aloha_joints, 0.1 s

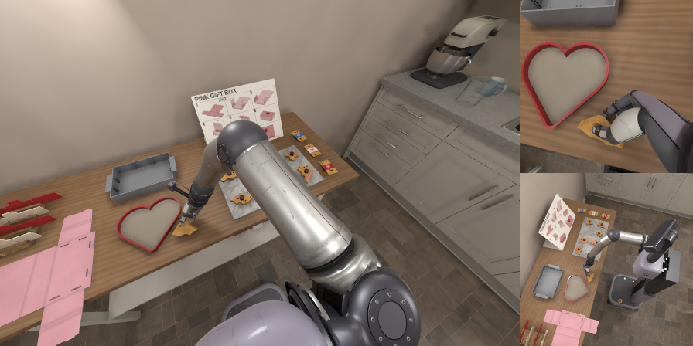R joints 114 -11 18 86 42 -23 19, 464 119 52, -43 74 -52, 62 -17 -76, 5, tips 12 26 104, 14 50 106, 6 38 53, -8 36 46. Torso joints 844. Base. Camera 120 -32 661, 56 -26 -79, -42 -91 0
[1.986, -0.187, 0.311, 1.504, 0.735, -0.404, 0.327, 0.06, 0.012, 0.026, 0.104, 0.014, 0.050, 0.106, 0.006, 0.038, 0.053, -0.008, 0.036, 0.046, 0.844, 0.000, 0.000, 0.000]

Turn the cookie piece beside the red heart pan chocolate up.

[2.005, -0.108, 0.397, 1.610, 0.728, -0.206, 0.196, 0.00, 0.014, 0.037, 0.101, 0.015, 0.039, 0.102, 0.006, 0.038, 0.053, -0.008, 0.036, 0.046, 0.845, 0.000, 0.000, 0.000]
